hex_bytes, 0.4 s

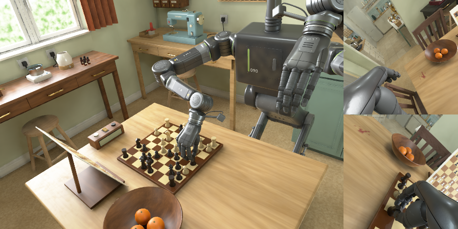R 1 691 777, 0 100 1, -66 0 -75, 8, tips 15 35 125, 24 58 126, 6 59 125, -10 40 66, -21 39 59. L 254 316 541, 0 100 0, 67 0 75, 96, tips 15 12 123, 21 -106 124, 4 -106 125, -13 -107 122, -28 -104 102. Base. Camera 1496, -6 53 85, 99 12 0

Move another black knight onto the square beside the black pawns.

7FC8077AC7FB80B7F2FFF80D8587E07F87E37F48017F17F38017FC7EE8067FF7EA800800800800800800000800800800800800800800800800800800800800800800800800800
